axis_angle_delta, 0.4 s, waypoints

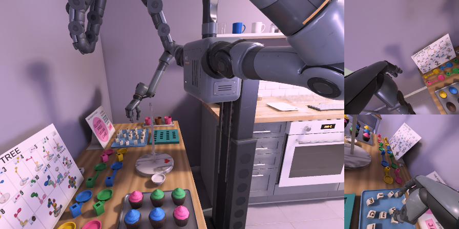R 395 -396 153, 0 1 -100, 79 61 0, 22, tips 17 19 124, 26 71 125, 6 44 75, -13 40 67. L 391 464 571, 0 0 -100, -100 0 0, 96, tips 17 13 122, 29 -106 123, 6 -107 125, -18 -107 121. Base. Camera 395 752 549, -21 -93 -31, -97 23 -3

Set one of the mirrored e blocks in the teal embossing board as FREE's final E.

right position: 0.0 -0.4 -4.0; rotation: -0.05 -0.15 0.99 3.7; gripper: 1.5; thumb: 0.0 0.6 0.0; index: 0.0 -0.6 -0.1; middle: 0.0 0.0 -0.1; ring: 0.0 0.0 -0.1
left position: 0.0 0.0 0.0
base: 0.0 0.0 0.0
